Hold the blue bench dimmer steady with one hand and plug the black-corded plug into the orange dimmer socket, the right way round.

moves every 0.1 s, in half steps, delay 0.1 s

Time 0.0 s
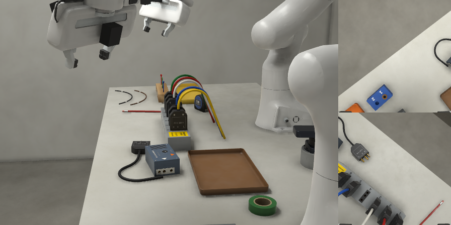C516 R488539613460588475432490572080e616471581 L461535457474595519554497584080e582469399

hold
L503506511500504500500
L505518528500508500500
L509532553498514499500
L511544575498520499500
L514552586500524500500
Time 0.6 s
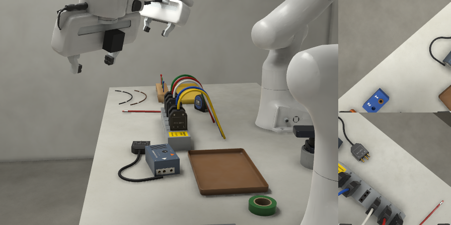C516 R488539613460588475432490572080e616471581 L462542468477595521563498578080e576468402

L516554589500526500500
L515554591500526500500
L514554593500526500500
L515554591500524500500e446496547
L515554591502524501500e436508533
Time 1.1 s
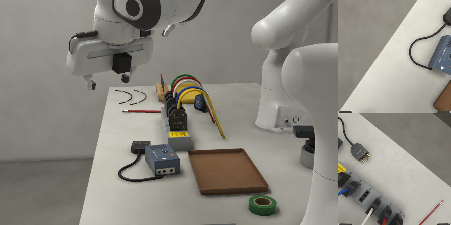C516 R488539613460588475432490572080e617471581 L466557493484595525580498560080e562466414

L515554591502526501500e426522518
L515554591502526501500e419532514
L515554591502526501500e421534522
L515556591503526502500
L517554592503526502500
